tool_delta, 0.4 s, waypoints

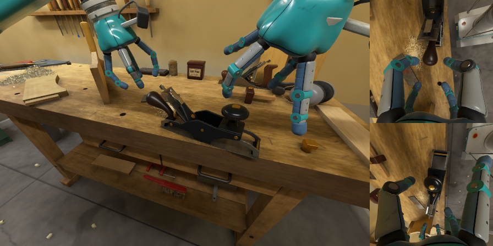R 118 87 225, -13 93 35, -93 1 -37, 85, tips 0 -49 123, 95 0 110, 0 49 123, -95 0 110. L -116 110 344, 29 95 9, 30 0 -95, 66, tips 0 40 123, 40 0 123, 0 -40 123, -40 0 123. Camera 243, 0 59 81, 100 0 0

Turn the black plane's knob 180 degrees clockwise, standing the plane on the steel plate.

R503503548500500500485t500505500i501500499m500491500r499500499 L508504546499500503487t500492499i490500499m500510499r510500499
